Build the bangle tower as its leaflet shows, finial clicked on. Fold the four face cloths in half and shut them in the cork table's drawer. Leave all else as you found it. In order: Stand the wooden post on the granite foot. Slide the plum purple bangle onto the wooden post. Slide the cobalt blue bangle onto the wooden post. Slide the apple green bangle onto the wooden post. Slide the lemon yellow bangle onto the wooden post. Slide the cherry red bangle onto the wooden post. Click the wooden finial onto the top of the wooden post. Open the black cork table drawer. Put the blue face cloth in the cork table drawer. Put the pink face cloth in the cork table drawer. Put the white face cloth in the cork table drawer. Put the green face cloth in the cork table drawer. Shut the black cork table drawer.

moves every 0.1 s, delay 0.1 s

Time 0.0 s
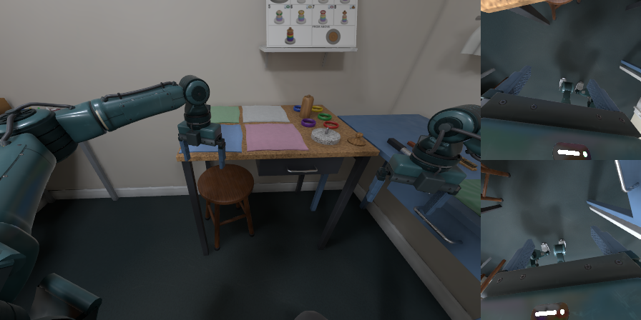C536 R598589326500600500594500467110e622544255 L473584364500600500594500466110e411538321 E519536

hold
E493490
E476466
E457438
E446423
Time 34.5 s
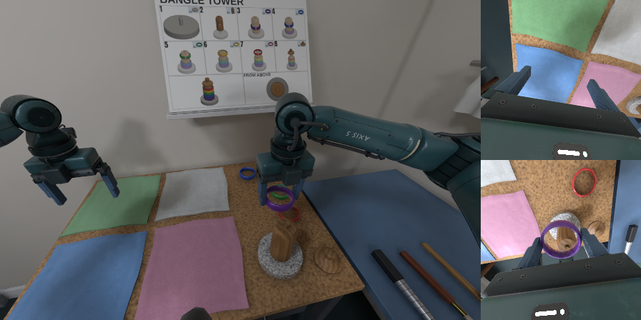C535 R525584324500600500598500521074e597545311 L407584330500600501598500520110e376539261 E488535

R508512475
R504513484
R502511492
R501507497
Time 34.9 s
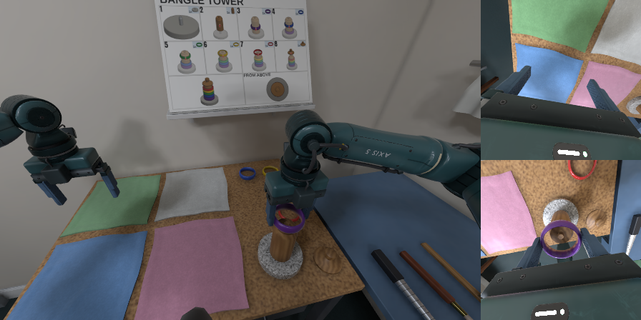C535 R527589317500600500598500521074e600548308 L407584330500600501598500520110e376539261 E488535

hold
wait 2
R500501500
R500503499
R500505499
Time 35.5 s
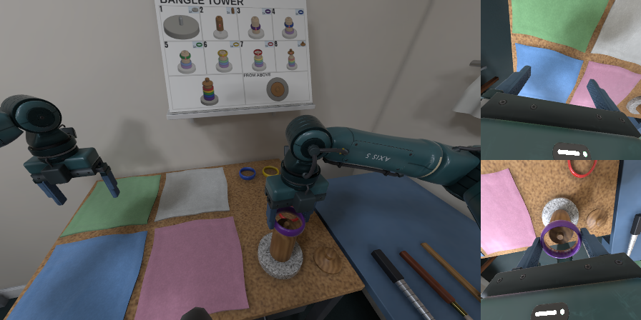C535 R527590316500600499598500521074e601548308 L407584330500600501598500520110e376539261 E488535

R499505499
R499505499501500501500
R500506499
R501506499
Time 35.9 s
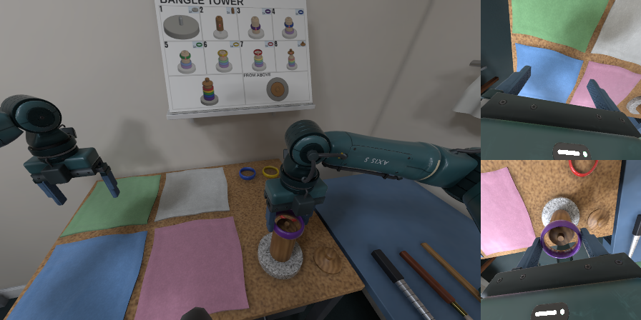C535 R527592316500600500598500521074e601549307 L407584330500600501598500520110e376539261 E488535

R500506500
R500506500
R500506500
R500505500
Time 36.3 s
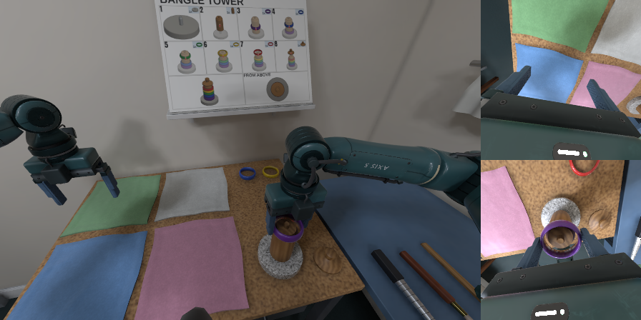C535 R527595316500600500598500521074e602550307 L407584330500600501598500520110e376539261 E488535

R500505500
R500506500
R500506500
R500506500
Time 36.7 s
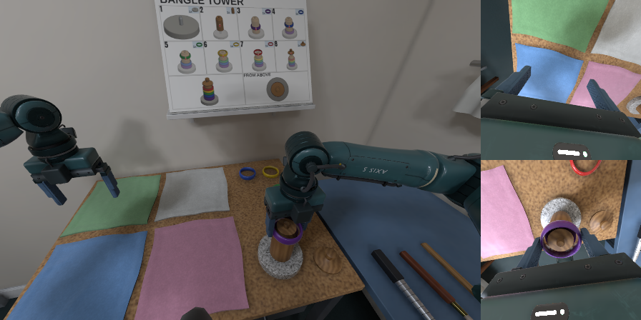C535 R527597316499600500598500521074e602551307 L407584330500600501598500520110e376539261 E488535

R500506500
R500506499
R500506499
R500506499
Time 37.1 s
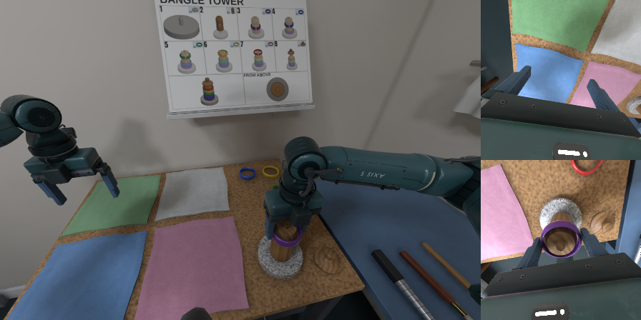C535 R527600316500600501598500521074e602553307 L407584330500600501598500520110e376539261 E488535

R500506499
R500505499
R500506499e500498500
R500506499e500499500
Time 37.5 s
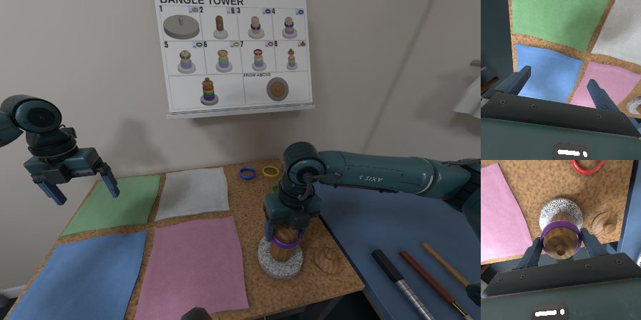C535 R527602316499600501598500521074e602553307 L407584330500600501598500520110e376539261 E488535

R500506499
R500506499
R501505499
R501505499
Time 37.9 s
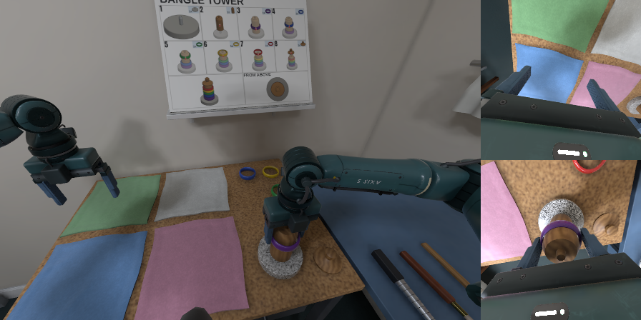C535 R527605316500600501598500521074e602554306 L407584330500600501598500520110e376539261 E488535

R500506499
R500506499
R500506499
R500506499
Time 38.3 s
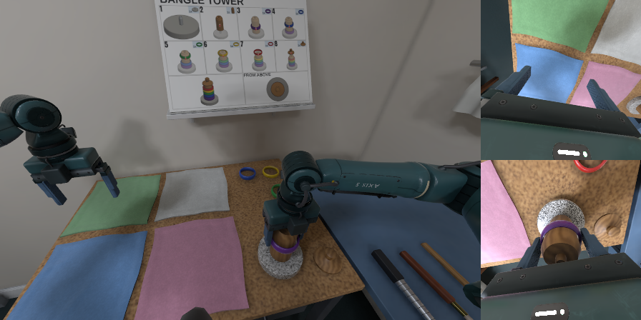C535 R527607316500600501598500521074e602555306 L407584330500600501598500520110e376539261 E488535

R500506499
R500506499
R500506499
R500505499
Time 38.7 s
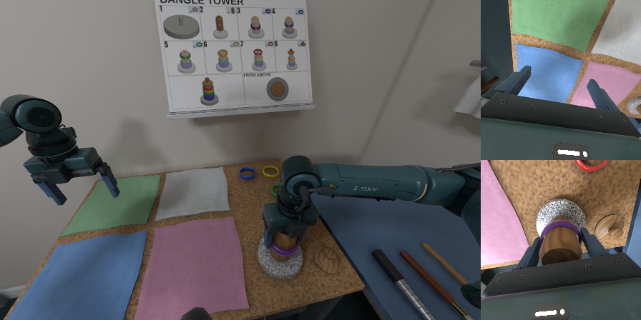C535 R527610316500600501598500521074e602556306 L407584330500600501598500520110e376539261 E488535

R500504499
hold
R500501499
hold
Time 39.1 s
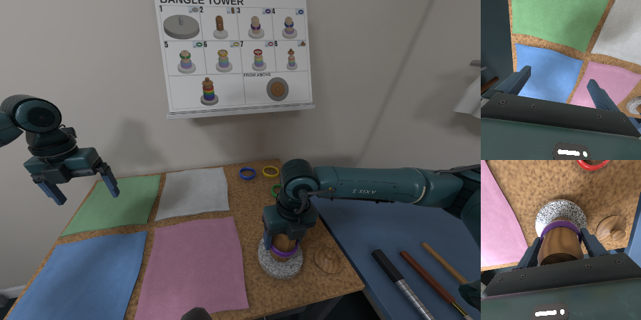C535 R527611316500600501598500521074e602556306 L407584330500600501598500520110e376539261 E488535

hold
R500500499500500500518
hold
hold
hold
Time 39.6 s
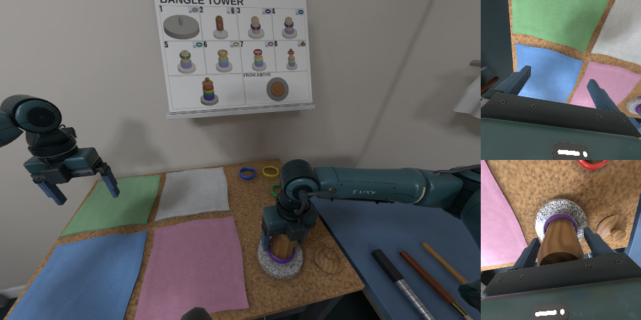C535 R527611316500600501598500521092e602557306 L407584330500600501598500520110e376539261 E488535

hold
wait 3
R500491502
R499481506500500500503
R498470512
